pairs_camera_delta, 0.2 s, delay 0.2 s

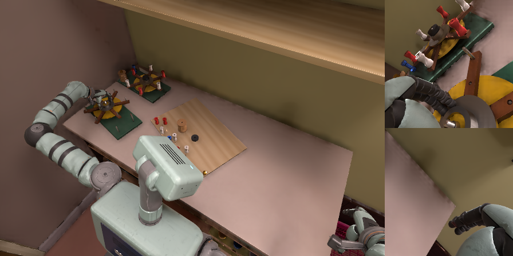R 375 253 533, 2 61 79, 53 -68 51, 81, tips 13 -10 103, 18 89 104, 3 90 105. L -474 -134 1186, 3 61 79, -48 70 -52, 50, tips 12 -7 105, 20 -70 106, 5 -70 106. Base. Camera 919, -3 -61 -79

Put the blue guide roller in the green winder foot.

R: position x=+0 y=+0 z=+0 rotation rx=+0.0 ry=-0.1 rz=+0.0 | L: position x=+1 y=-1 z=-2 grip=+5 thumb thumb_x=+0 thumb_y=+3 thumb_z=+0 index index_x=+0 index_y=-3 index_z=+0 middle middle_x=+0 middle_y=-4 middle_z=+0 | base forward=+0 left=+0 turn_left=+0.0
